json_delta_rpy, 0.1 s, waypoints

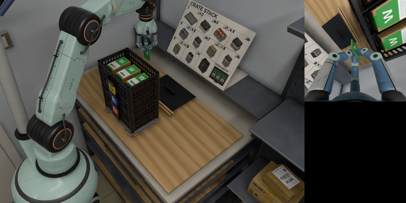R 531 160 345, 0 0 -100, -51 86 0, 1, tips 0 -8 146, 10 5 147, -6 2 146. Base. Camera -105 -704 1091, 43 55 -71, 79 -61 0

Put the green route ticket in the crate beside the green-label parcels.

{"arm": {"position": {"x": -62.6, "y": -9.8, "z": 59.2}, "rotation": {"roll": -0.1, "pitch": 0.3, "yaw": 0.0}, "grip": 0.00, "thumb": {"thumb_x": 0.0, "thumb_y": 7.6, "thumb_z": -4.0}, "index": {"index_x": -13.6, "index_y": -7.5, "index_z": -8.0}, "middle": {"middle_x": 11.2, "middle_y": -2.8, "middle_z": -6.1}}, "base": {"forward": 0.3, "left": 0.5, "turn_left": 0.0}}
